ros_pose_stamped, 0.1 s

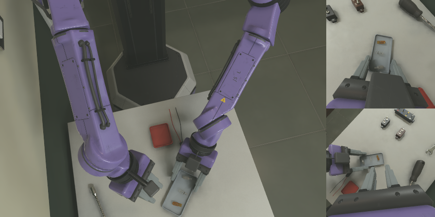R 716 -108 133, 34 34 -88, 76 -65 5, 28. L 696 -13 20, 48 -41 -77, -65 -76 0, 60. Camera 802 -86 845, -38 7 -92, 24 97 -2
right_pose: {position: {x: 0.7159, y: -0.1084, z: 0.1331}, orientation: {x: -0.878, y: -0.410, z: -0.234, w: 0.083}}
right_gripper: {position: 0.0279}
left_pose: {position: {x: 0.6963, y: -0.0134, z: 0.0197}, orientation: {x: 0.882, y: -0.329, z: 0.318, w: 0.117}}
left_gripper: {position: 0.0597}

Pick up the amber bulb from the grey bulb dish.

right_pose: {position: {x: 0.7336, y: -0.0829, z: 0.0949}, orientation: {x: -0.871, y: -0.371, z: -0.301, w: 0.110}}
left_pose: {position: {x: 0.7055, y: -0.0042, z: 0.0194}, orientation: {x: 0.852, y: -0.401, z: 0.307, w: 0.143}}
left_gripper: {position: 0.0576}
